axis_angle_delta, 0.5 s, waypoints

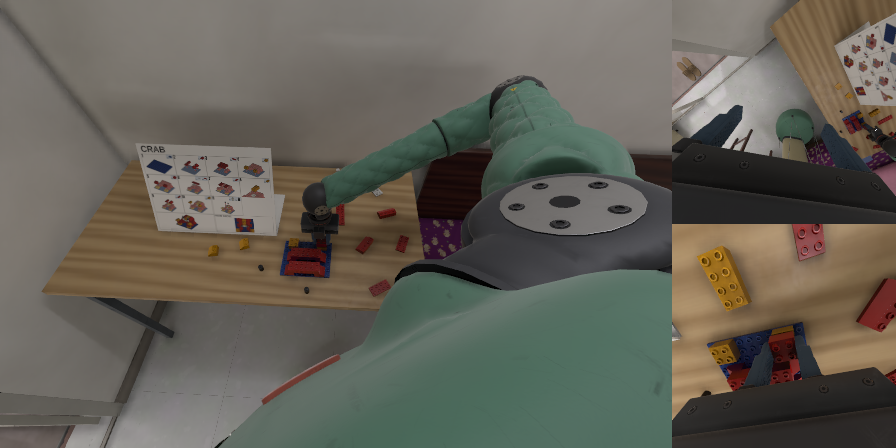R 526 -321 766, -1 0 -100, -68 -74 0, 31. L 733 323 1315, 0 0 -100, 0 -100 0, 110. Head -39 54. Camera 119 -46 1551, 45 -37 -82, -63 -78 0

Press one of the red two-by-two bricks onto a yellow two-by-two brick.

right position: -0.1 -0.1 -0.2; gripper: 0.0
left position: 0.0 0.0 0.0
head: 0.1 0.0
